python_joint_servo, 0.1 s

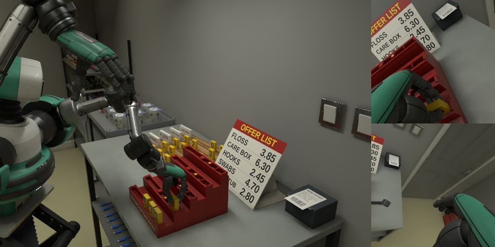R joints 137 44 -66 82 -93 115 -143, 455 -236 499, 0 0 -100, 100 0 0, 96, tips 15 -12 123, 21 106 124, 4 106 125, -13 107 122, -28 104 102. L joints 119 9 -110 85 77 -89 114, 563 -7 109, 1 -3 -100, -78 -63 1, 9, tips 15 -33 125, 24 -56 126, 6 -58 125, -10 -43 56, -22 -42 51. Torso joints 215. Base. Camera 698 -833 660, -11 93 -34, 99 11 -1
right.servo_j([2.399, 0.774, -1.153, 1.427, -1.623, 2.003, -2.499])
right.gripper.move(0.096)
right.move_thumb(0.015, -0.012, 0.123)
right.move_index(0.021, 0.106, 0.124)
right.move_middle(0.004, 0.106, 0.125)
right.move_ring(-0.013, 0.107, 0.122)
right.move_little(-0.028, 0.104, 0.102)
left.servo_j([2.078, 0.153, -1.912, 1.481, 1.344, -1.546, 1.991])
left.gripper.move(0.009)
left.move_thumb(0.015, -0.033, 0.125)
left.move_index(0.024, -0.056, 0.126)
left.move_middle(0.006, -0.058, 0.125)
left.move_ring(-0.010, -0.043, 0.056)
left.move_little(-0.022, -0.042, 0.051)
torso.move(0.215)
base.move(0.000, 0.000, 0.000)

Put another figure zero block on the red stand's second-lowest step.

left.servo_j([2.075, 0.152, -1.914, 1.479, 1.341, -1.544, 1.991])
left.gripper.move(0.000)
left.move_thumb(0.016, -0.038, 0.124)
left.move_index(0.024, -0.054, 0.125)
left.move_middle(0.006, -0.056, 0.124)
left.move_ring(-0.011, -0.043, 0.056)
